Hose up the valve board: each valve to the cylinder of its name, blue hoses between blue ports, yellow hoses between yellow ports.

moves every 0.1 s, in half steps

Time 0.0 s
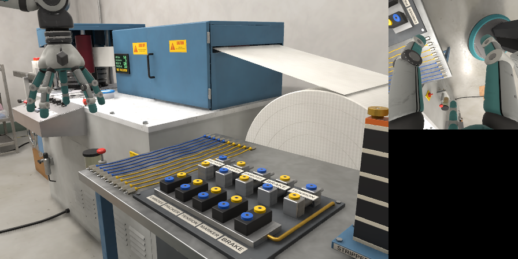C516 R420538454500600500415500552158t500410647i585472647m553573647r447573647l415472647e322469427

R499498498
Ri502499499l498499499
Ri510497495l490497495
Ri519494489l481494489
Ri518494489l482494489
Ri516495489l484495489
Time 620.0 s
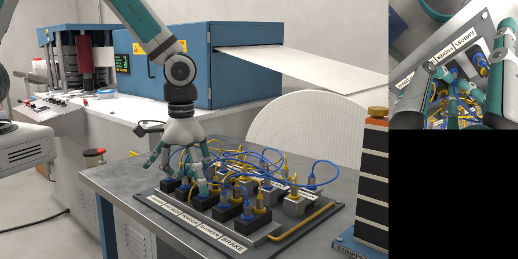C516 R493579431500600500576500565010t500489632i608465634m509511633r491511633l392465633e425441425

Rt500504497i499500500m496495496l505502504
R497504499t500505496m495495496r505495496l502501502
R497506499i501500499l503501502
R497510499t500506496l503501502
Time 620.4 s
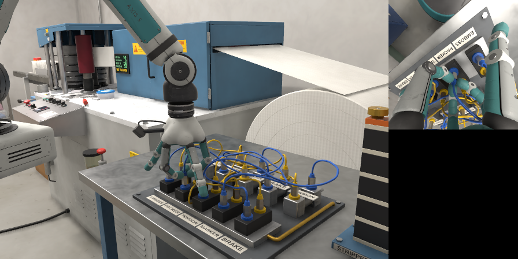C516 R493579431500600500576500565010t500489632i603466637m509511633r491511633l395466636e425441425

R496516500t500506495i502499498m494494495r506494495l501500501
R496520500t500507495l503501502
R495522498i502499498m494493494r506493494
R497522497t500507496m493492493l501500500
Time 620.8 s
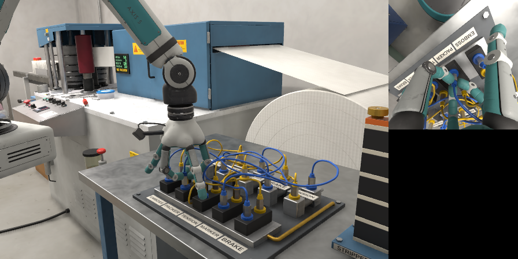C516 R493581430501600500576499565011t500490630i601467639m509511633r490512633l399467639e426441425

R497520499i503499498r507492493l502501501
R496516500t500508495m492491492l503501502
Ri503499498r508491493l505502503
Rt500509494i501500499m492491492l505502503
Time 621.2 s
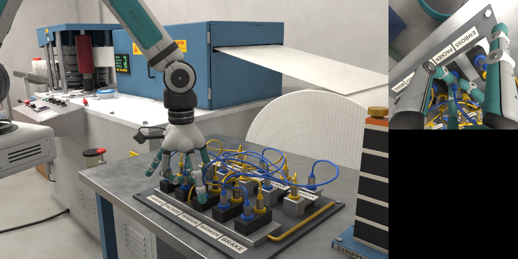C516 R493583431501600500576499565010t500490631i603466638m510511633r490511633l402468641e428442425

R495506498
Rt500510493i499501501m491490491r509491492l503501501
R497504497t500506496i502499498m494493494r506493494l497499498
R499504498499502503500t500498499i507498494m498499497r503499497l488496492
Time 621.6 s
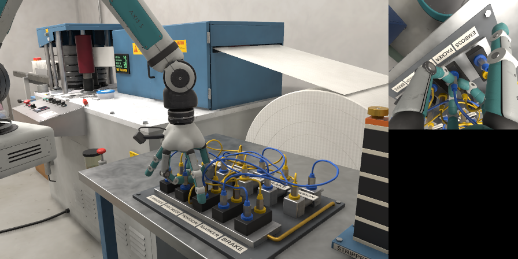C516 R493583431501600500576500565010t500490631i603466638m510511633r490511633l406470642e428442425

R499502498t500493501i505498495m501503499r500503499l484495489
R499500498t500492502i507498494m501504500r499503500
R499490498t500493503i506498495r499504501l491497493
R500482500t500497501m500503501l495498495
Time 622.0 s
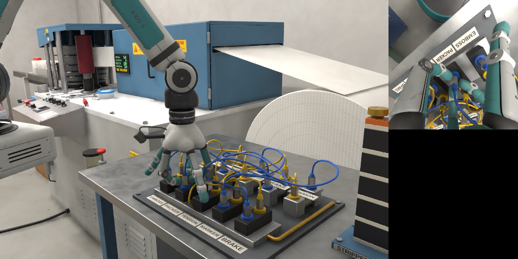C516 R493583430499600500577501564019t500482632i605466636m511514632r489514632l390465632e428442425

R501480502t500500501
R501482502t500501500i504499497m500501500r501500500
R501490502i504499497m500499500r500499500
Rl498499498
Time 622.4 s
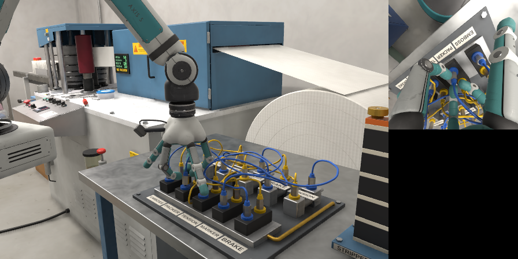C516 R493579431499600500577501564020t500482633i609465633m511515633r490515633l391465633e426441425

Ri504499496l498499498
Rt500502500i503499497m499499500r501499500l496499496
Rt500505500m497496500r503496500
Rt500505500
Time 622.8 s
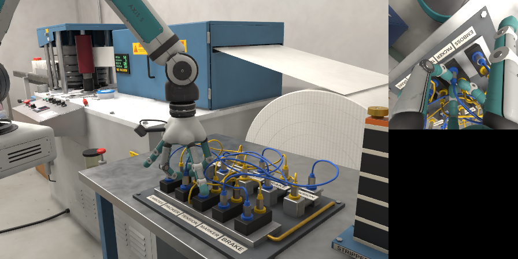C516 R493579431499600500577501564015t500485633i610464632m509513633r491513633l391465633e426441425

Rt500505500m497496500r503496500
Rt500506500m497496500r503496500
Rt500505500m499500500r501500500
Rt500504497i502499498m497496497r503497497
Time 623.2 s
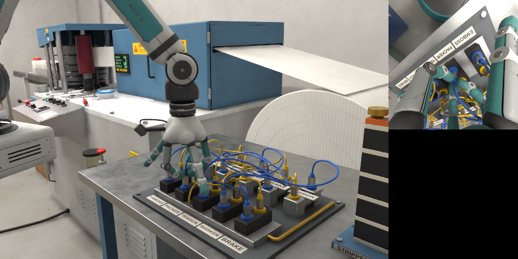C516 R493579431500600500577501564010t500489634i610464631m508511634r492512634l391465633e425441425

Rt500505496i501500499m496495496r504495496l498499498
Ri500499500
Ri499500500l499500499
hold
Rt500506495i499501501m495494495r505494495l500500499
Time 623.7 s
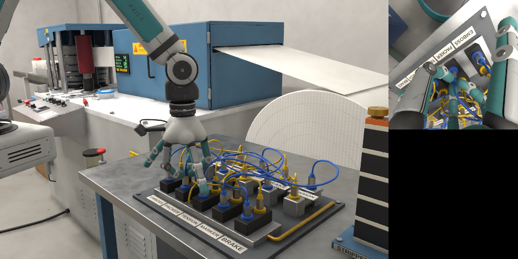C516 R493579431500600500577501564009t500489633i609464633m508511634r492511634l393465634e426441425

Rt500507495i496502503m495493495r505493495l499500499
hold
R497502499t500508494i495501504m495492494r505493494l498499498
R497504497m494492494r506492494
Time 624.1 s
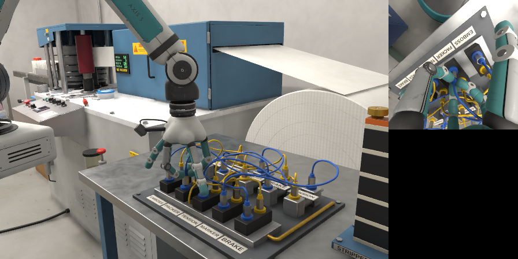C516 R493579431500600500577500564009t500489633i605466635m508511634r492511634l395466636e425441425

R497506497t500509493m494492493r506492493
R497508499i498501501m494491493r506491493
R496510500t500510492m493491492r507491492
R496512500
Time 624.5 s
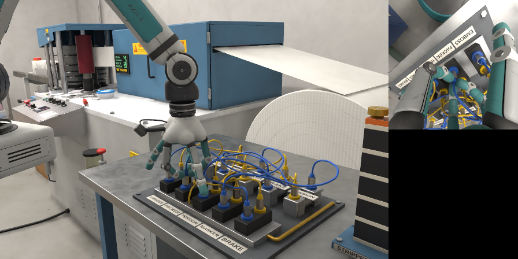C516 R493579431500600500577500564009t500489633i603467637m508511634r492511634l396466637e426441425

R495516498t500511492i499500501m493490492r507490492l497499498
R495518498
R495522498t500512491m492489491r508489491l498499498
R493524499501500502500i498501501
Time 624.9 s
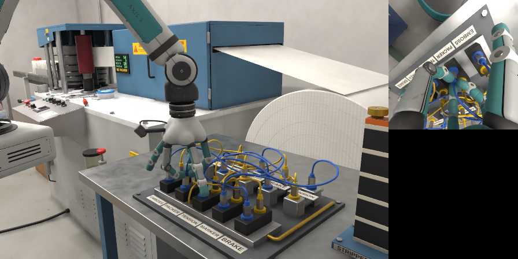C516 R494580431501600500577500564010t500490632i602467638m508512634r492512634l394466635e426441425

R493526499t500512491i498501501m492488490r509488490l501500500
R492530497t500513491i498501501m491487490l503501502
R490532498t500513490r509487489l505502503
R491530499t500514489i499500501m490487489l506502504
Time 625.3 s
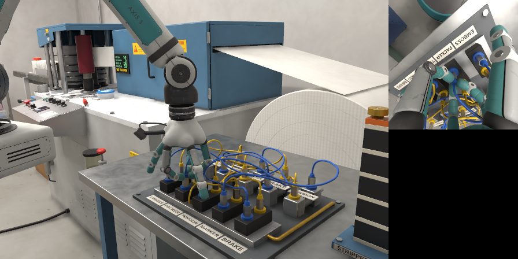C516 R493581431501600500577499564010t500489632i600468639m509511633r491511633l397466637e427441425

hold
Rt500515489i498501501m489487489r510487489l503501502
hold
Rt500516488i498501501m489486488r511486488l502501501
hold
R498512501t500517487i499500501m488485487l502501502
